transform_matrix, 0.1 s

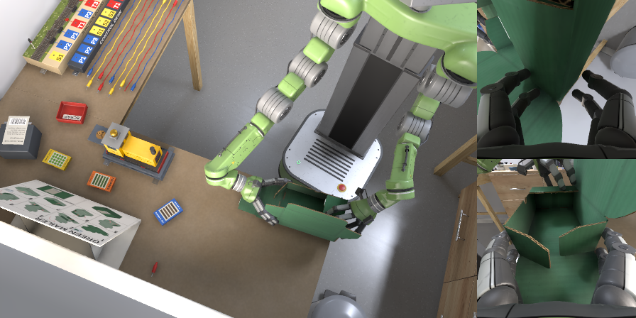R 568 -59 849, -21 94 -28, 98 22 0, 126, tips 18 -77 145, 18 77 145, -18 77 145, -18 -77 145. L 552 147 881, 64 -37 -67, -20 76 -61, 81, tips 18 48 147, 18 -49 146, -18 -36 146, -18 36 147. Base. Camera 1019 27 2281, -33 -19 -92, -55 84 2
right matrix: -0.061 0.975 -0.212 0.568 0.270 0.220 0.937 -0.059 0.961 0.000 -0.277 0.849; gripper: 0.126; thumb: 0.018 -0.077 0.145; index: 0.018 0.077 0.145; middle: -0.018 0.077 0.145; ring: -0.018 -0.077 0.145
left matrix: -0.742 -0.201 0.640 0.552 -0.529 0.763 -0.373 0.147 -0.413 -0.615 -0.672 0.881; gripper: 0.081; thumb: 0.018 0.048 0.147; index: 0.018 -0.049 0.146; middle: -0.018 -0.036 0.146; ring: -0.018 0.036 0.147
base: 0.000 0.000 0.000

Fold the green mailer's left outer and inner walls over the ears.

right matrix: -0.059 0.975 -0.215 0.568 0.271 0.223 0.936 -0.059 0.961 -0.003 -0.278 0.849; gripper: 0.122; thumb: 0.018 -0.074 0.146; index: 0.018 0.068 0.148
left matrix: -0.711 -0.212 0.671 0.551 -0.506 0.816 -0.278 0.145 -0.489 -0.537 -0.687 0.878; gripper: 0.079; index: 0.018 -0.047 0.147; middle: -0.018 -0.031 0.146; ring: -0.018 0.031 0.147
